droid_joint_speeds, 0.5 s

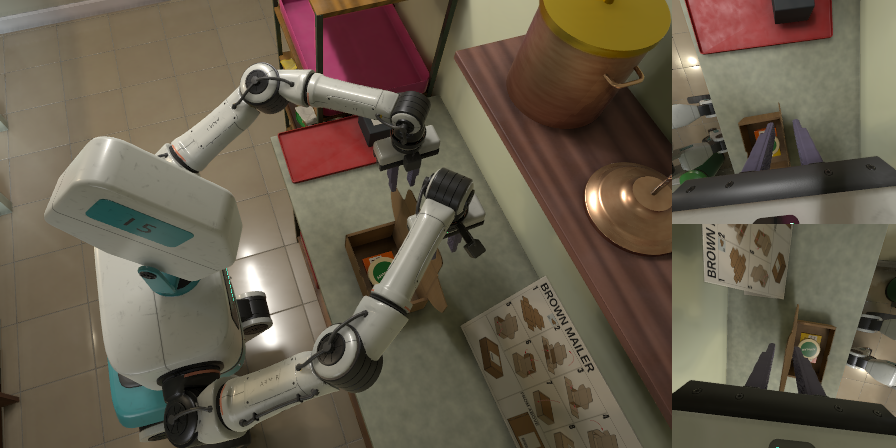R joints 125 6 -108 50 -62 95 -49, 578 -66 288, 18 1 -98, -98 -2 -18, 34. L joints 119 17 -106 59 -66 95 -50, 575 136 231, 8 1 -100, 100 1 8, 34. Torso joints 204. Base. Camera 229 -395 1215, 15 43 -89, 96 -29 2

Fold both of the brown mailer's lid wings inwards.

[-0.05, 0.20, -0.13, 0.56, -0.07, -0.37, 0.26, 0.95, -0.18, -0.03, -0.02, -0.06, 0.02, -0.03, -0.03, 1.00, 0.001, 0.000, 0.000, 0.000]
